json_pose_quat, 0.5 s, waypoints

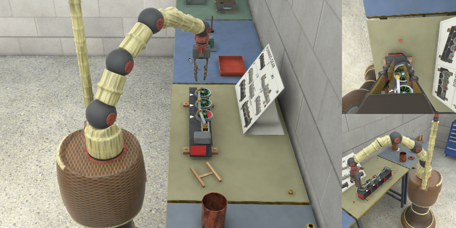R 550 483 172, 0 0 -100, 99 -17 0, 29. Base. Camera 135 -1421 1345, 11 80 -59, 99 -14 -1
{"arm": {"position": [0.550, 0.483, 0.172], "rotation": [0.000, -0.766, -0.643, 0.000], "gripper": 0.029}, "base": [0.000, 0.000, 0.000]}

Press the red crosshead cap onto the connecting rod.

{"arm": {"position": [0.574, 0.560, 0.090], "rotation": [0.003, -0.763, -0.647, 0.000], "gripper": 0.033}}
